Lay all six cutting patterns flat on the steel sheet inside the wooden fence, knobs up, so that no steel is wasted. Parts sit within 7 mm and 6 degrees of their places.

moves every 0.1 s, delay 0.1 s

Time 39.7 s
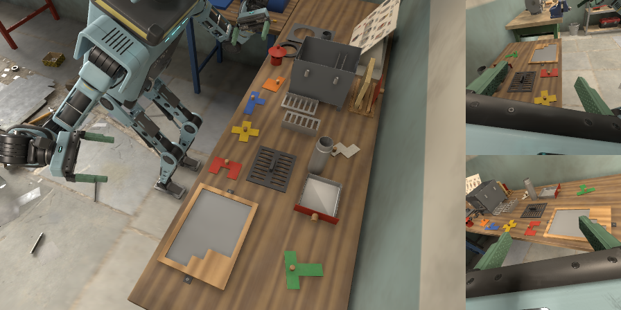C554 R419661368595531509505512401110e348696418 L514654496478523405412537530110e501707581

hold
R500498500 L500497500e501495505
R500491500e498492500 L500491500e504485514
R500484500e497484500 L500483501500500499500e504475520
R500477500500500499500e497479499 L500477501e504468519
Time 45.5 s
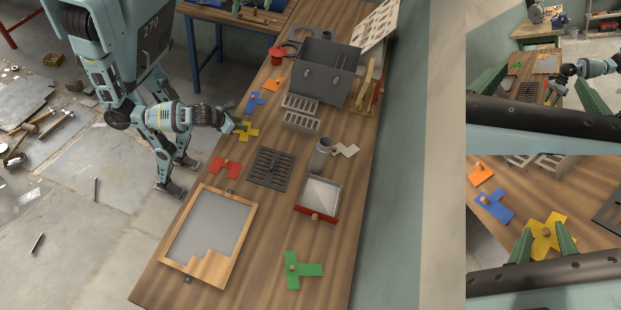C554 R513722455571559538547500412038e398696445 L514627496478523405412538530110e500667600

R507514504
R505510503
hold
hold
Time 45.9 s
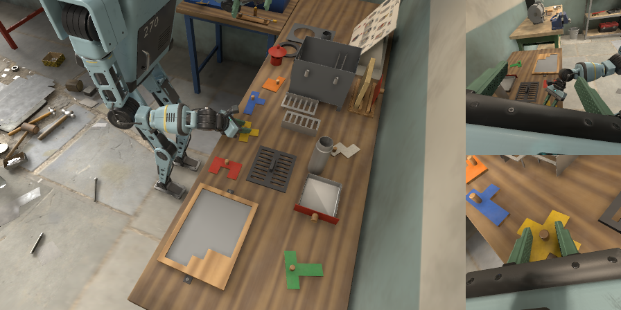C554 R516728456571559538547500412038e400696446 L514627496478523405412538530110e500667600

hold
R500501500500500500462
hold
R500500500
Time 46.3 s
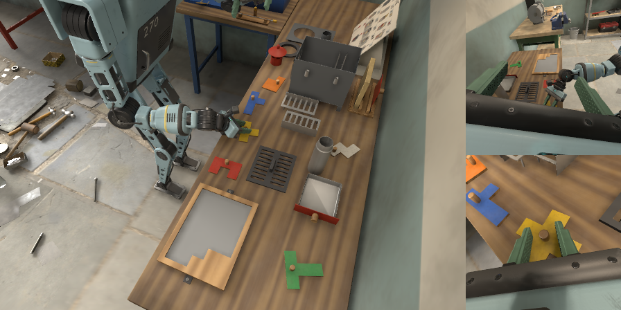C554 R516728456571559538547500412032e401696446 L514627496478523405412538530110e500667600

hold
hold
hold
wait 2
R500491500e500500504
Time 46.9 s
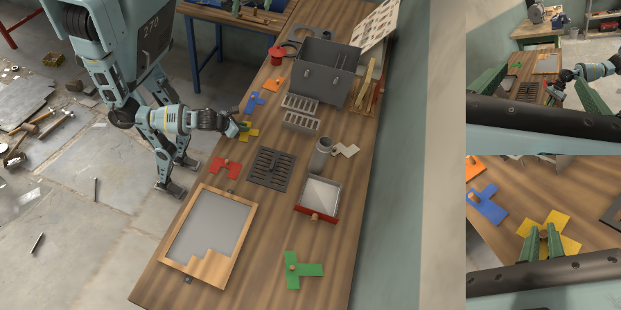C554 R516728456571559538547500412014e401696446 L514627496478523405412538530110e500667600

R500481499
R498471493500501500500
R495467484
R489476469500502500500
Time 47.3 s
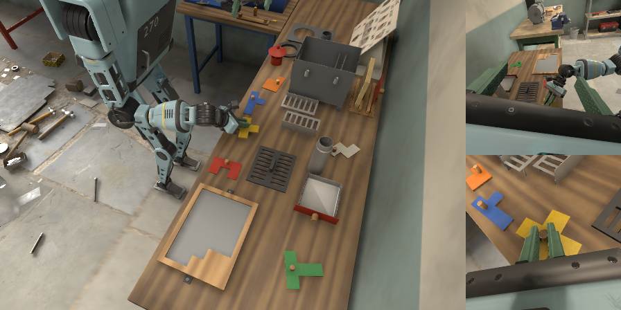C554 R516719454572559537546500411014e401696446 L514627496478523405412538530110e500666600

R484489456500503500500e487497478
R481496449e484496476
R481498448500502500500
R481500447500503500500
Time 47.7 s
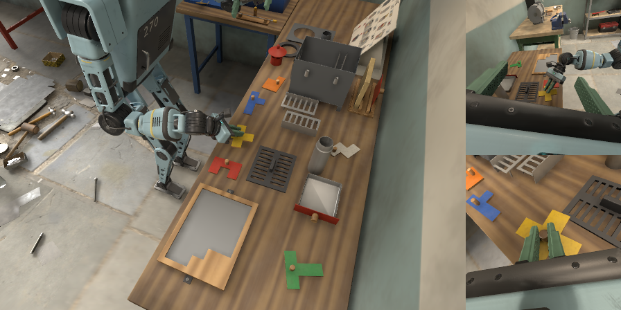C554 R508714435573559535544500410014e396695437 L514627496478523405412538530110e500666600

R481500447500504500500
R481500448500504500500e487492478
R481499448500503500500e489492480
R481499448500503500500e491491479
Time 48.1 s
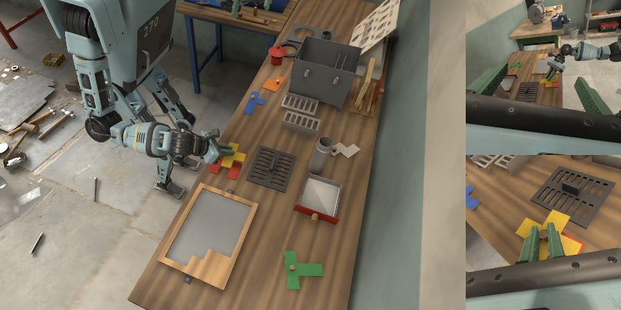C554 R500714412574559531539500408014e389691426 L514627496478523405412538530110e500666600

R481499447500503500500e492490479
R481500448500503500500e494490480
R481499448500503500500e496489480
R481499448500503500500e498489480
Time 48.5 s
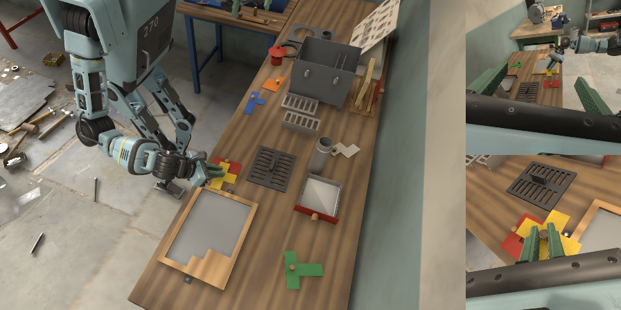C554 R491713389576559528535500406014e385687417 L514627496478523405412538530110e500666600

R481499448500503500500e500489480
R482500450500503500500
R484501454500503500500
R487509466
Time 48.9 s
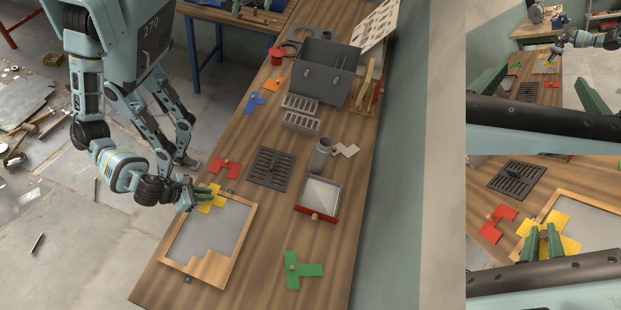C554 R483713366577559525530500405014e385682408 L514627496478523405412538530110e500667600

R492516479500502500500
R496516491
R499512497
R500507500
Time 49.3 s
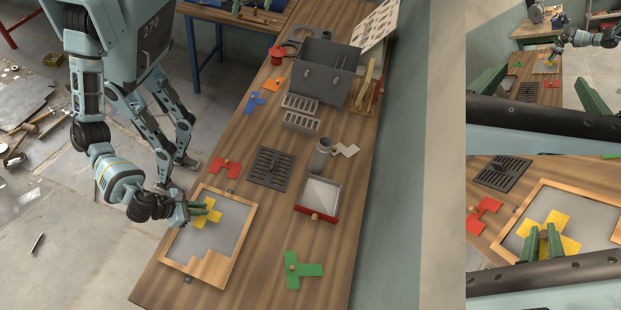C554 R480719358578559523528501404014e387680404 L514627496478523405412538530110e500667600

hold
R500501500
hold
hold
hold
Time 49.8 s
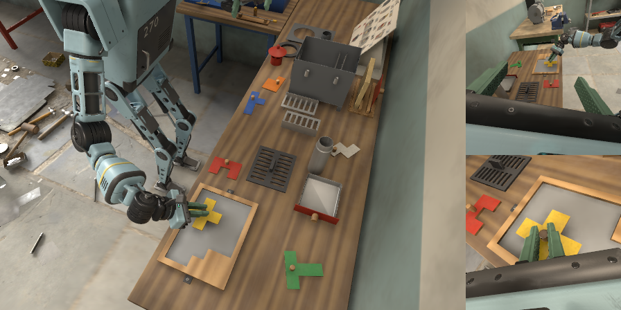C554 R480720358578559523528500404014e388680404 L514627496478523405412538530110e500667600

R501503500499500500500
R502506500
R502507500
R501506500
R500505500
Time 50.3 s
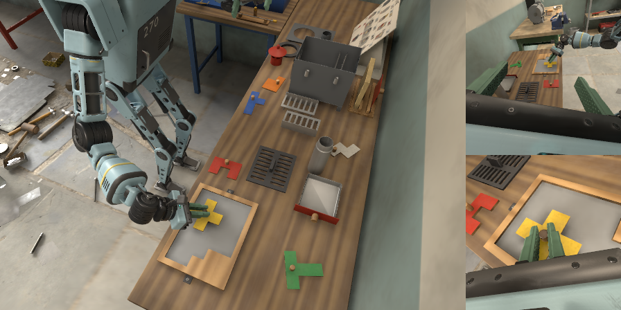C554 R481722358578559523528499404014e389680404 L514627496478523405412538530110e500667600

R500504500
R500504500499500500500
R500504500
R499504500
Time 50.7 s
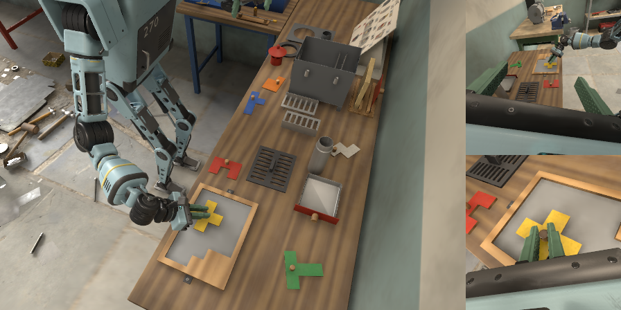C554 R481724358578559522528499404014e389681405 L514627496478523405412538530110e500667600

R498503501
R499502501
R500502500
hold
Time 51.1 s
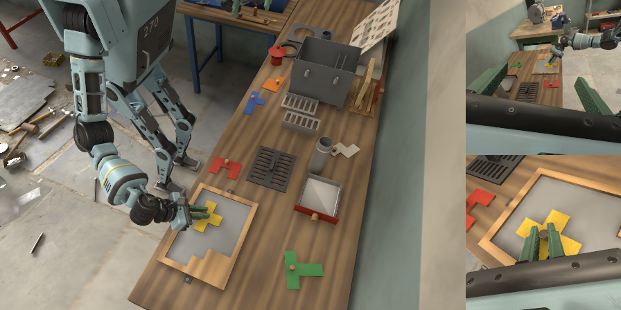C554 R480725358578559522528499404014e389681405 L514627496478523405412538530110e500667600

hold
R500500500500500500512
hold
hold
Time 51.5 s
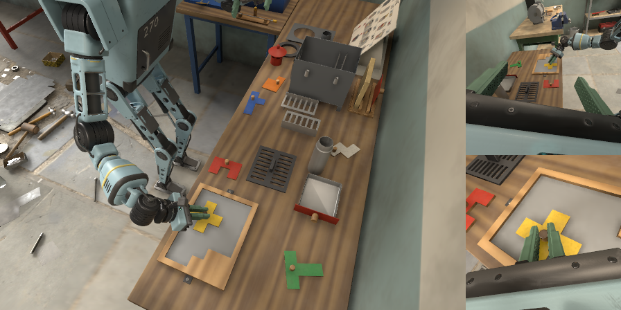C554 R480726358578559522528499404018e389681405 L514627496478523405412538530110e500667600

hold
R500499500
R499492500e499500501
R497482500e494499500
R497472505500501500500e486499501
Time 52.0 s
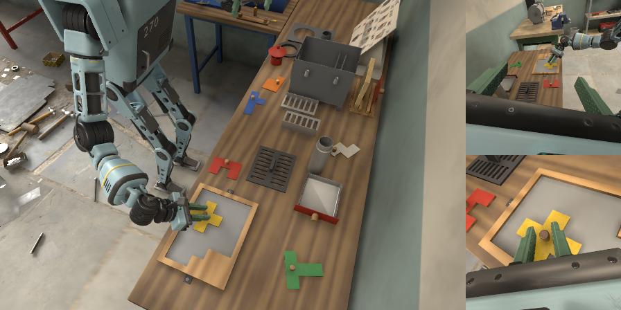C554 R480724358578559522528499404026e389681405 L514627496478523405412538530110e500666600

R498468515e481501504
R504478531500502501500e481506514
R509492546500504501500e483512525
R511500553501504500500e486515531
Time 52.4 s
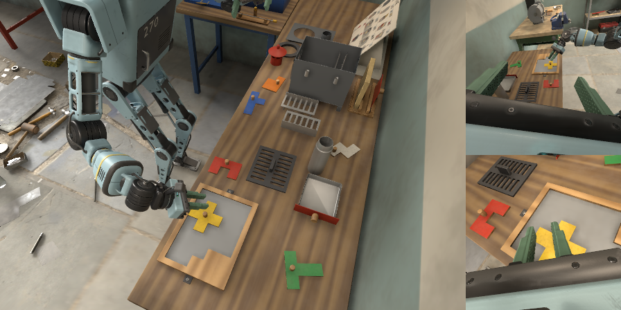C554 R480713365578560521526499404026e382682408 L514627496478523405412538530110e500667600

R511501554501504500512e489514532
R512501553500504500500e492513532
R512501553500504500500e495513533
R510502551500504500500e498512534
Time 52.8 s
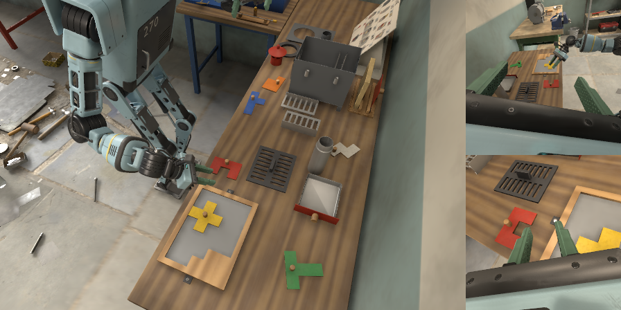C554 R485713389579560516520499402038e377688422 L514627496478523405412538530110e500666600

R510501547500503500500e501510534
R511504537500503500500
R511509527
R509511515
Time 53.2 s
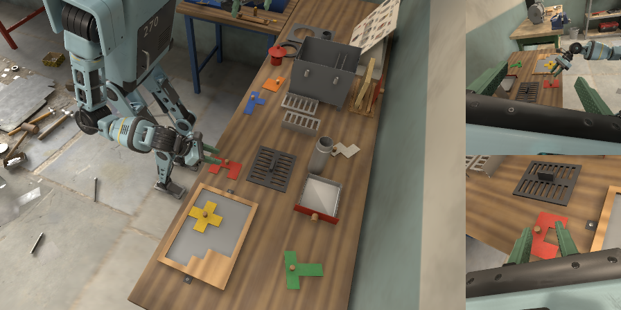C554 R490714409579560511515499401038e377692436 L514627496478523405412538530110e500666600

R507509505
R504505500
R501502500
hold
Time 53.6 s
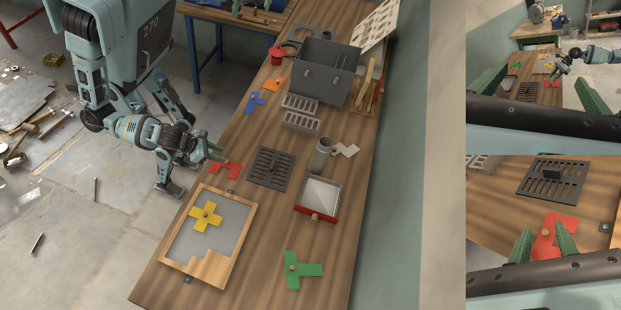C554 R493717413579560511514500401038e379693439 L514627496478523405412538530110e500666600

hold
R502505501
R505510501
R508515502501500500500
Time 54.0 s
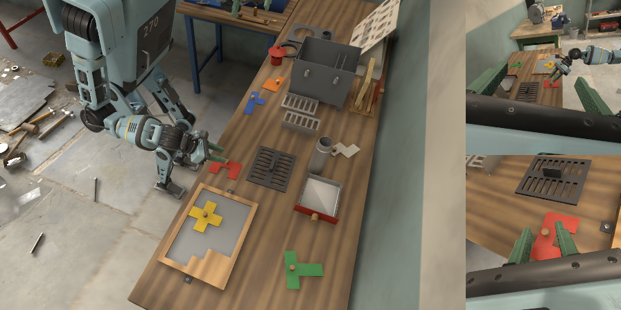C554 R493719413579560511514500401038e380694439 L514627496478523405412538530110e500666600

R509517502
R508516502
R506512502
R504509501
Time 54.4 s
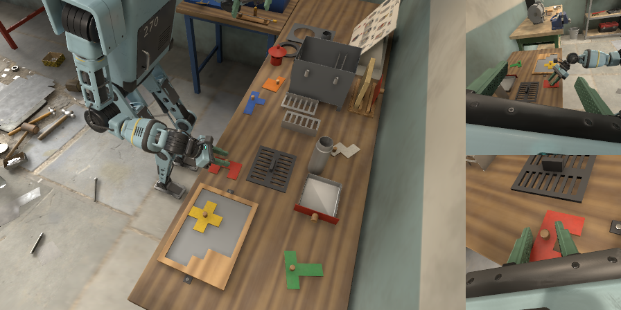C554 R497726414579560512514501401038e383694440 L514627496478523405412538530110e500666600

R503506500
hold
R500501500
R500500500500501500462
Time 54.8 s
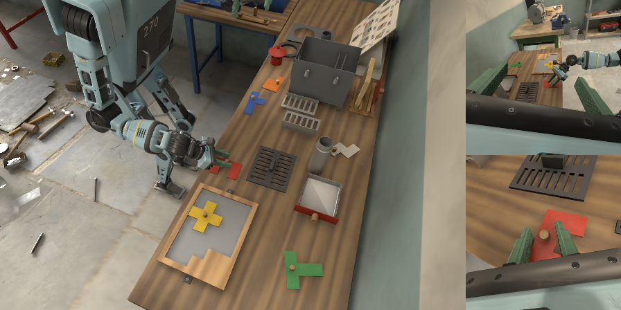C554 R498728414579560512514501401038e384694440 L514627496478523405412538530110e500666600

hold
R500500500
hold
hold
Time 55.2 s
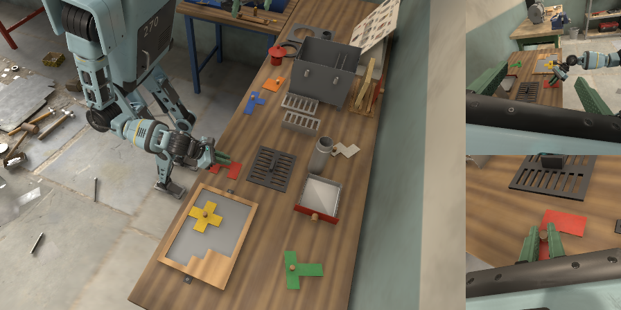C554 R498728414579560511513501401014e384694440 L514627496478523405412538530110e500666600

hold
R500492500
R500482499
R499472494
R497467487e501499490
